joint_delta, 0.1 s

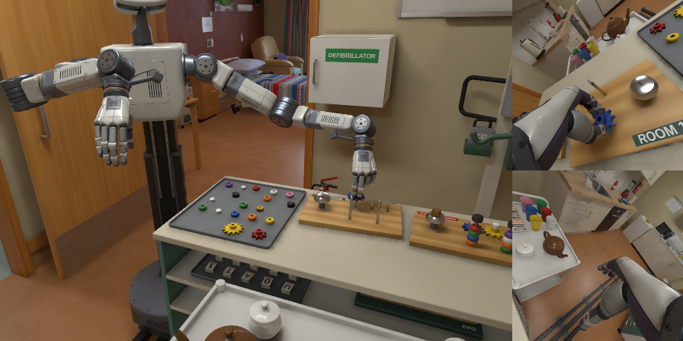R joints 88 13 -76 86 -128 90 -112, 625 21 329, 0 0 -100, 100 0 0, 96, tips 15 -12 123, 21 106 124, 4 106 125, -13 107 122, -28 104 102. L joints 15 57 19 46 77 -74 -67, 447 706 83, 0 0 -100, -95 30 0, 15, tips 15 -32 124, 23 -62 125, 7 -62 125, -10 -43 56, -22 -42 51. Torso joints 796. Base. Camera 1532 250 640, -92 10 -39, 12 99 -2

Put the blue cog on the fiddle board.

L498497501501498505504486t500493498i499503499m500505498r500500500l501501501 B500500500
